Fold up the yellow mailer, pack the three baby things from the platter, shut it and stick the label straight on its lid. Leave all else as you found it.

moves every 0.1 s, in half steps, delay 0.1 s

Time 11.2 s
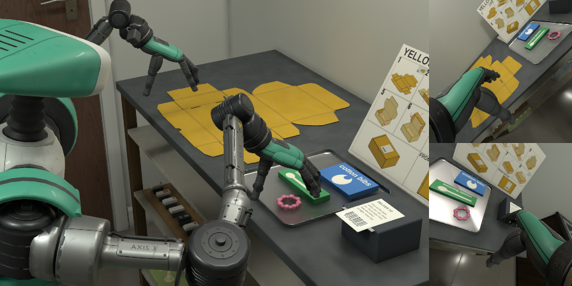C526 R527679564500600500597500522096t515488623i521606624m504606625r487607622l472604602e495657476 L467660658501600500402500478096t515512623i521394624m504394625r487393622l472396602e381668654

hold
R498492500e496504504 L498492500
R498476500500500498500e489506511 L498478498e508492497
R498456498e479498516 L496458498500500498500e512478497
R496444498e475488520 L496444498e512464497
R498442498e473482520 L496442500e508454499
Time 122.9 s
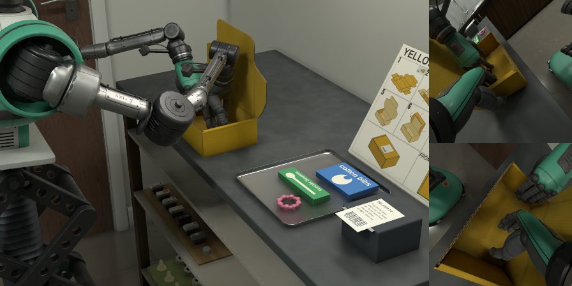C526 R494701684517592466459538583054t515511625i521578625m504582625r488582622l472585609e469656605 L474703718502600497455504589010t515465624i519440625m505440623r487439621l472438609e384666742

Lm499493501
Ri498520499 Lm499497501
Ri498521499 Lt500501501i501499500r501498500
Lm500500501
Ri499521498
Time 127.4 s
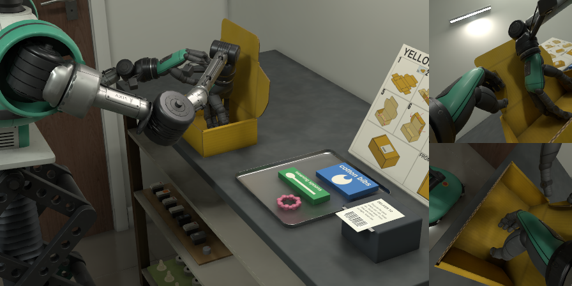C526 R494701684517593466459538583056t515511625i521581626m504583626r488582622l472585609e469656605 L485677716584554493446584505027t515474625i522431626m504433625r488432622l473430609e354693706

Ri499525496 L449498538505546518500i499501499e473452598
Rm500501500 L451494546508542523500e484452583
Rm499500500 L450492556510536527500i500501500e490446581
Ri499525497m500500501 L452486562515524535500e490434585
Rm500500501 L457482565519514541500
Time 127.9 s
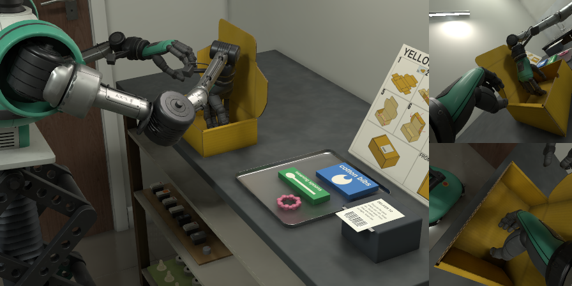C526 R494701684517593466459538583056t515511625i521581624m504583625r488582622l472585609e469656605 L471676726566569470437572530026t515474625i521432626m504433625r488432622l473430609e346680732

Rm500500501 L464482559519510539500
L472486548514506531500
L486492529507504519500
Ri500525498
Rm499500501 L502504504500500502500
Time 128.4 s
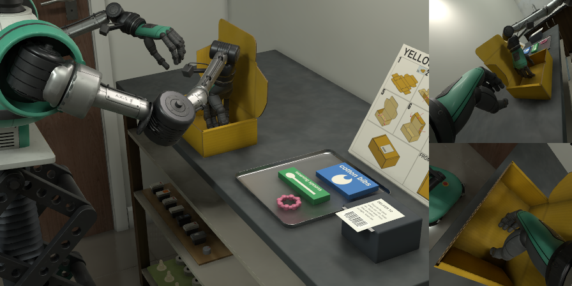C526 R494701684517592466459538583055t515511625i521581624m504582625r488582622l472585609e469656605 L462673737544587476424550542026t515474625i521432626m504433625r488432622l473430609e345665747

Ri500524498 L504504502
hold
R502522498t500502500i500509501m500497500r500497500l500496500 Lt500502500i500499500m500498500r500499500l500498500
R504504498494500498500t500508500i500495501m500492500r500492500l500491500 Lt500508500i500493500m500492500r500493500l500493500
R504482498t500512500i500489501m500487500r499488500l500487500 Lt500513500i500488500m500487500r500488500l501490500
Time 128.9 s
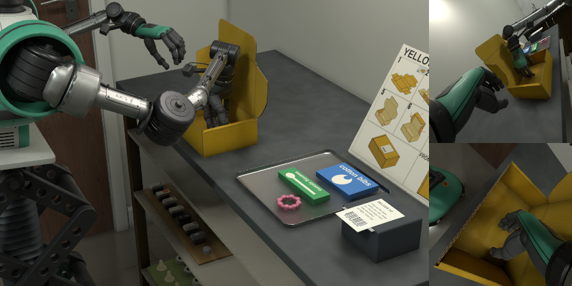C526 R494701684517593466459538583053t515512625i521580625m504580626r488580622l472582609e469656605 L462673737544587476424550541028t514475625i521431626m504431625r488431622l473429609e345665747

R499448490t500511500i500488500m500494500r499490500l500494500 Lt501512500i500488500m500489500r500488500l500489500
R489416481500500498500t500504500i500494500m500495500l500495500
R485406465508504499500t500504500i500496500
R493414454516510503500t500506498i500495499m500496499 L498500496502502502500l500499500
R508438443529518506500t500502500i500498500m500499500 L504504478509510509500
